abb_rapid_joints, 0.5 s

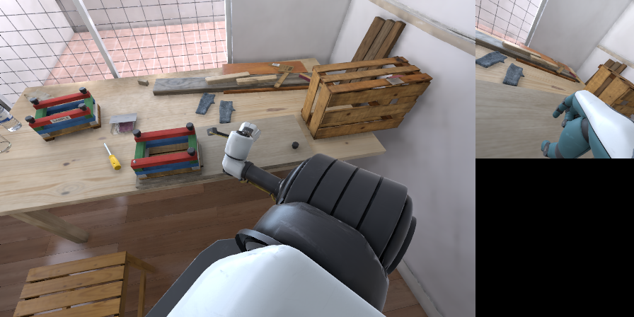R joints -12 30 101 -22 -74 89, 371 -504 154, 20 -20 -96, 28 -93 25, 28, tips 15 17 124, 15 77 125, 6 43 74, -10 40 66, -21 39 60. Torso joints 450. Base. Head -51 54. Camera 37 -61 793, 37 -45 -81, -77 -64 0
MoveAbsJ [-11.6,29.8,100.8,-21.8,-73.6,89.1], vmax, fine, tool0;
g_MoveTo 27.8;
Set_thumb [15.0,17.2,124.4];
Set_index [15.3,76.6,125.3];
Set_middle [6.4,43.4,74.3];
Set_ring [-10.1,40.4,66.2];
Set_little [-21.4,38.9,59.7];
Set_torso [449.5];
Set_base [0.0,0.0,0.0];
Set_head [-50.6,53.8];

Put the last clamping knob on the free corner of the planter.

MoveAbsJ [-29.4,54.6,96.1,-0.2,-63.2,108.1], vmax, fine, tool0;
Set_thumb [15.0,16.9,124.6];
Set_index [15.2,76.6,125.6];
Set_middle [6.4,43.1,74.2];
Set_ring [-10.2,40.4,66.3];
Set_little [-20.8,39.0,59.0];
Set_base [0.2,-0.1,0.0];
